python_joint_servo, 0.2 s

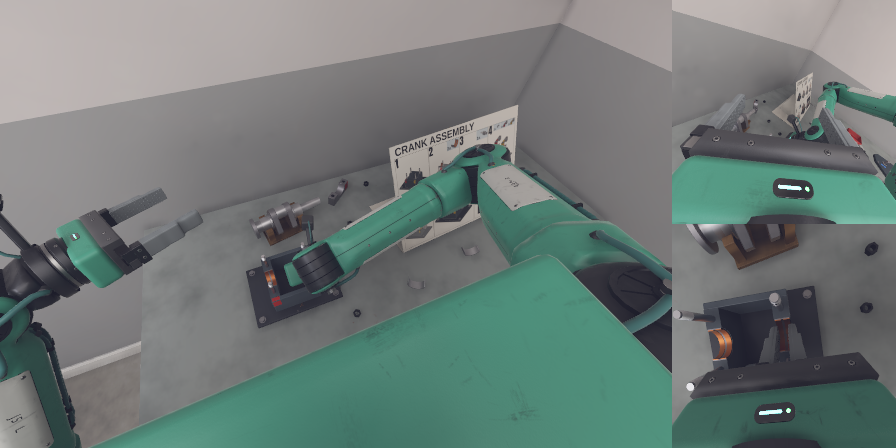R joints 63 32 -102 127 -153 89 101, 437 -82 69, 49 0 -87, 0 -100 0, 14. L joints 11 22 -3 143 -110 66 1, 442 98 378, 47 -88 -12, -83 -48 27, 110. Torso joints 783. Base. Head -22 54. Camera 119 -27 685, 54 -22 -81, -37 -93 0
right.servo_j([1.104, 0.559, -1.786, 2.220, -2.668, 1.560, 1.769])
right.gripper.move(0.014)
left.servo_j([0.197, 0.385, -0.058, 2.501, -1.915, 1.160, 0.022])
left.gripper.move(0.110)
torso.move(0.783)
base.move(0.000, 0.000, 0.000)
head.move(-0.384, 0.942)

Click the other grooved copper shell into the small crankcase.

right.servo_j([1.107, 0.559, -1.778, 2.220, -2.647, 1.565, 1.760])
left.servo_j([0.204, 0.385, -0.058, 2.501, -1.915, 1.163, 0.029])
torso.move(0.782)
head.move(-0.385, 0.942)
